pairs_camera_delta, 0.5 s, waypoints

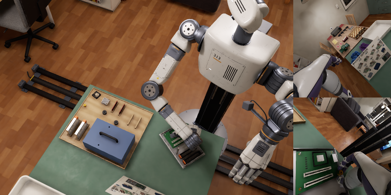R 240 222 1563, 2 51 86, 23 -84 50, 15, tips 13 31 124, 24 60 125, 6 61 125, -10 43 56, -22 42 51. L 314 214 912, -3 51 86, 62 -67 42, 96, tips 15 12 123, 21 -106 124, 4 -106 125, -13 -107 122, -28 -104 102. Base. Camera 1487, 3 -51 -86

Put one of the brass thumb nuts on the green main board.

R: position x=-1 y=+0 z=+0 rotation rx=+3.2 ry=+5.3 rz=-21.6 grip=-4 thumb thumb_x=+2 thumb_y=+4 thumb_z=+1 index index_x=+0 index_y=+1 index_z=+0 middle middle_x=+0 middle_y=-4 middle_z=+0 ring ring_x=+0 ring_y=-3 ring_z=+11 little little_x=+1 little_y=-3 little_z=+9 | L: position x=-1 y=+0 z=+0 | base forward=+0 left=+0 turn_left=+0.0
